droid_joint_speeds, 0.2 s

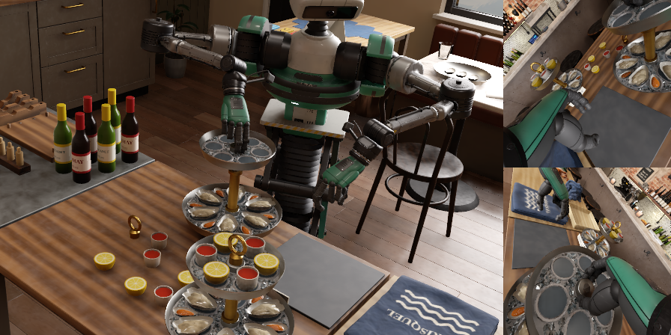R joints 107 65 -98 130 -110 63 -131, 430 -137 283, 0 0 -100, 92 38 0, 30, tips 15 27 124, 24 71 125, 6 72 125, -10 43 56, -22 42 51. L joints 95 52 -98 95 96 -48 -9, 542 143 220, -1 1 -100, -65 76 1, 50, tips 15 -14 125, 24 -79 125, 6 -79 125, -10 -40 66, -21 -39 60. Torso joints 322. Base. Camera 2010 170 1061, -87 -15 -46, -21 97 9

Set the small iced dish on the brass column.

[-0.03, 0.00, -0.02, 0.02, -0.09, -0.02, 0.03, 0.84, 0.000, 0.000, 0.000, 0.000, 0.000, 0.000, 0.000, 0.000, 0.000, 0.000, 0.000, 0.000, 0.000, 0.000, 0.000, 0.00, 0.00, 0.00, 0.00, 0.00, 0.00, 0.00, 0.47, 0.000, 0.000, 0.000, 0.000, 0.000, 0.000, 0.000, 0.000, 0.000, 0.000, 0.000, 0.000, 0.000, 0.000, 0.000, 0.000, 0.000, 0.000, 0.00]
